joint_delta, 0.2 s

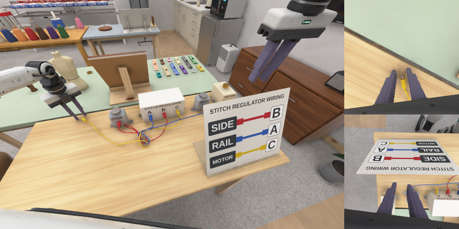R joints 124 37 -108 80 -66 94 -154, 526 -229 1138, 7 1 -100, -24 97 0, 28. L joints 83 58 -97 54 -86 77 53, 525 539 861, 1 2 -100, 84 -54 0, 28. Torso joints 381. Base. Head 6 48. Camera 148 8 1348, 66 7 -74, 11 -99 0

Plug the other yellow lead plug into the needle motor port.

L493498500499500492500500 B500500500
